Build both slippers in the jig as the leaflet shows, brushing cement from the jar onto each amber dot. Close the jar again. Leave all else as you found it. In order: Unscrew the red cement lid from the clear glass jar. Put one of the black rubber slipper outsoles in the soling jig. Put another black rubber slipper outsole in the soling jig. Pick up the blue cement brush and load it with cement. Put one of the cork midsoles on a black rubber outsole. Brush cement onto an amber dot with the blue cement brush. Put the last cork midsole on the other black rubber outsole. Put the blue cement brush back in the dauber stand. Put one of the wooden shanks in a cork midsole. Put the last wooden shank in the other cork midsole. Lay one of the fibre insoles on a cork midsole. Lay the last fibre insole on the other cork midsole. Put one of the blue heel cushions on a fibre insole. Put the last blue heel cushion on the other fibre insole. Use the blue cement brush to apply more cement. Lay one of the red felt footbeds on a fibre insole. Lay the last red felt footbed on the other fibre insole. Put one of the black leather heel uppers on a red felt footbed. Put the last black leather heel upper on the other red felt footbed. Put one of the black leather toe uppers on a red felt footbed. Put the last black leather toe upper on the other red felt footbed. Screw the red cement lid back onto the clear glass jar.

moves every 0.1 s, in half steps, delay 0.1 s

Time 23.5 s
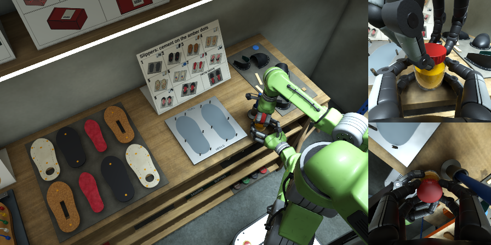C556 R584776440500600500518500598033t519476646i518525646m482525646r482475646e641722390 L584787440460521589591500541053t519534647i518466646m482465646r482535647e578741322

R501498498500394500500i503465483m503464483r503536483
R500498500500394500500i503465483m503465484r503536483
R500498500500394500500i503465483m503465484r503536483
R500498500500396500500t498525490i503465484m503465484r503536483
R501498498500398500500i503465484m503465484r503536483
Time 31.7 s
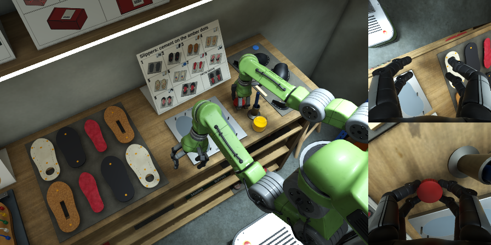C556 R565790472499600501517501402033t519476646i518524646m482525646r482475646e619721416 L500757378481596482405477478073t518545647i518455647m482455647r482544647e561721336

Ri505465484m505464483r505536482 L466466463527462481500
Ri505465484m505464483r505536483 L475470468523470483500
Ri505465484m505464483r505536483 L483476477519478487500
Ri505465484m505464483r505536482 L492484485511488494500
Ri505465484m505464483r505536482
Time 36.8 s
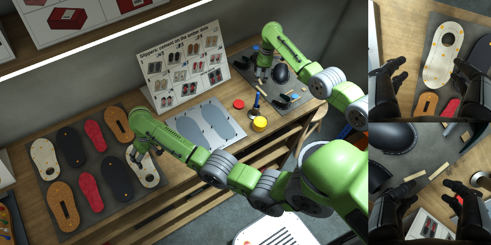C556 R594771502500600500480500402053t518466646i518535646m482534647r482465647e631708434 L463777397501600499426500433097t518557647i518443647m482444647r482556647e527718355

R600464525500534500500
R604464511500536500500
R604464492500538500500
R603466475500538500500
R596470459498536499500
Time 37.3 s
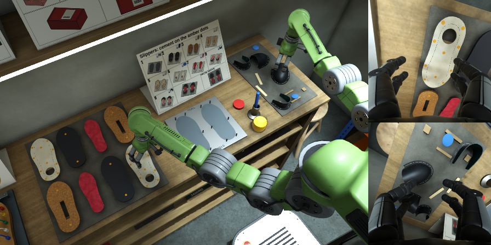C556 R618762507500600500452500412053t518466646i518535646m482534647r482465647e642708433 L463777398500600500426500433097t518557647i518443647m482444647r482556647e527719354

R591472446498534499500
R586472434498532499500
R582474426498530499500
R575478419498528499500
R570480415496526499500
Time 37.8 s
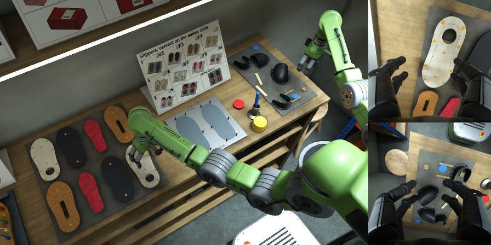C556 R642755493500600502428501431052t518466646i518535646m482534647r482466647e655712418 L463777398500600500426500433097t518557647i518443647m482444647r482556647e527719354

R562482416496522499500
R554484419497520500500e519508438 Le499496502
R542488433497516500500e515512449
R532492451496512499500e507508467 Le499496502
R516496472
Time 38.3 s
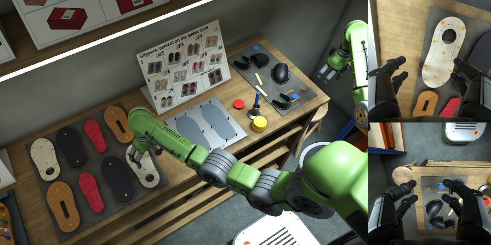C556 R658750472500600502415501448052t518466646i518535646m482534647r482466647e662714397 L463777398500600500426500433097t518557647i518443647m482444647r482556647e527718355

hold
hold
R500500497500500500500
hold
hold
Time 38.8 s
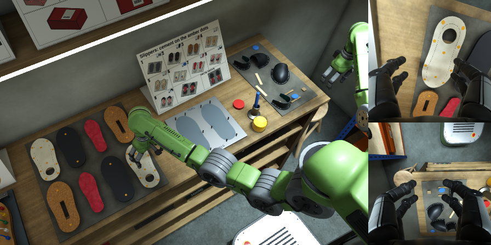C556 R659750469500600500414500449052t518466646i518535646m482534647r482466647e662714397 L463777398500600500426500433097t518557647i518443647m482444647r482556647e527718355

hold
hold
hold
R500502500
hold
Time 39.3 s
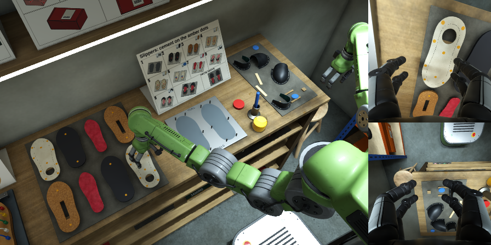C556 R659750469500600500414500449052t518466646i518535646m482534647r482466647e662714397 L463777398500600500426500433097t518557647i518443647m482444647r482556647e527718355

hold
hold
B500501500
B502506498
B504515496
B506524493
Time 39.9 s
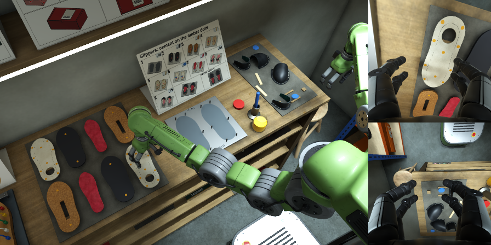C556 R658750469500600500414500450052t518466646i518535646m482534647r482466647e659714396 L462777398499600500425499433097t518557647i518443647m482444647r482556647e525718354

B508532491
B511540488
L495502496 B513547486
B514553485
B515557484
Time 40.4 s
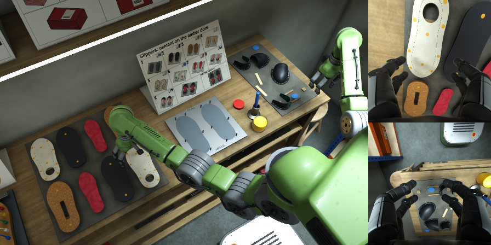C556 R641750461500600500412500453052t518466646i518535646m482534647r482466647e640714389 L442777400500600500423500437097t518557647i518443647m482444647r482556647e504718353

B516561482
B517563481
B518565481
B518565481
B517564481
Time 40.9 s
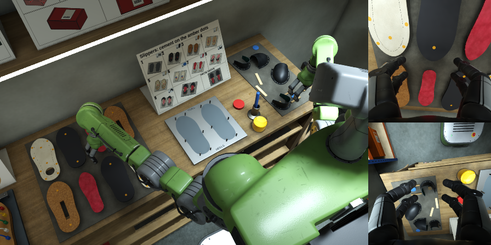C556 R617750451500600500409500460052t518466646i518535646m482534647r482466647e611714379 L414777403500600500418500442097t518557647i518443647m482444647r482556647e473718353

B516561482
B515558484
B514553485
B513547486
B511540488
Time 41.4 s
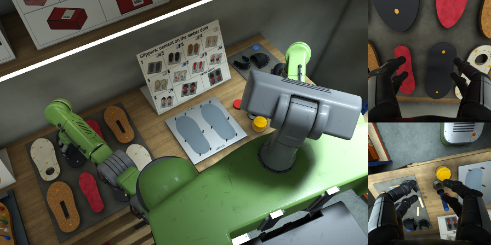C556 R594750444501600500406501465052t518466646i518535646m482534647r482466647e585714372 L389778408500600500415500447097t518557647i518443647m482444647r482556647e445718354

B508533491
B506525493
B504516495
hold
hold
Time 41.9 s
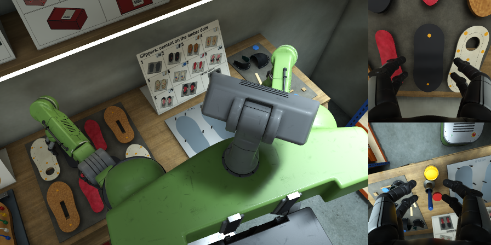C556 R585750442501600500406501467052t518466646i518535646m482534647r482466647e575714370 L379778411500600500414500449097t518557647i518443647m482444647r482556647e435718355

hold
hold
hold
hold
hold
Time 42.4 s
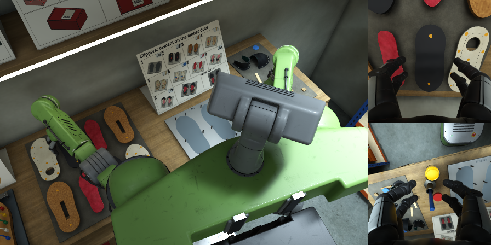C556 R586750442500600500406500467052t518466646i518535646m482534647r482466647e575714370 L380777411500600500414500449097t518557647i518443647m482444647r482556647e434718356

hold
hold
hold
L503506500
L500518500
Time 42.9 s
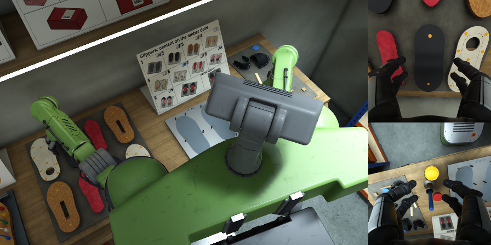C556 R586750442500600500406500467052t518466646i518535646m482534647r482466647e574714370 L380777411500600500414500449097t518557647i518443647m482444647r482556647e434718355

L499530502
L500536503500502500500
L502536501
L501534498
L501526498
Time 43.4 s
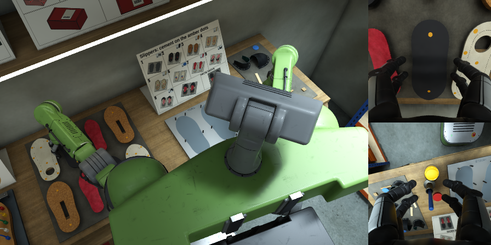C556 R586750442500600500406500467052t518466646i518535646m482534647r482466647e574714370 L380787412500600499413500450097t518557647i518443647m482444647r482556647e434720356

L501518498
L501508498
hold
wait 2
Lt500493500i500505500m500504500r500496500
hold
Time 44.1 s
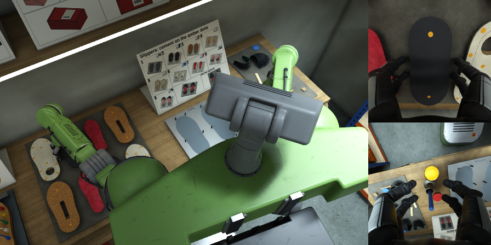C556 R586750442500600500406500467052t518466646i518535646m482534647r482466647e574714370 L380790412500600500413500450097t518557647i518443647m482444647r482556647e434721356

Lm500504500r500496500
Li500505500m500504500r500496500
Li500505500m500505500r500496500
Li500505500r500496500
Lt500498500i500505500m500500499r500501500
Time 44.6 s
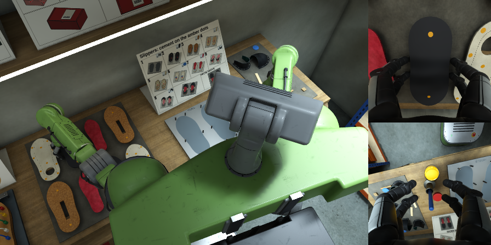C556 R586750442500600500406500467052t518466646i518535646m482534647r482466647e574714370 L380790412500600500413500450082t518550647i518451647m482449647r482551647e434721356

Lt500497500i500505500m500499500r500501500
Lt500497500i500505500
Lt500497500i500499500
Lt500501500i500501500m500502500r500499500
Lt500494500i500511499m500512500r500489500
Lt500487499i500523497m500523499r500478499
Lt500482498i500528495m500528497r500471497
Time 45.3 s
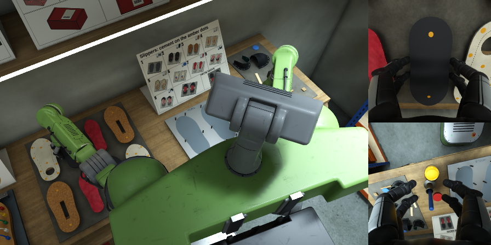C556 R586750442500600500406500467052t518466646i518535646m482534647r482466647e574714370 L380790412500600500413500450077t518547647i518454647m482450646r482551647e434721356

L501494498t500482498i500526496
L501486498
L507474498
L513464498502498501500
L531458500502492501500
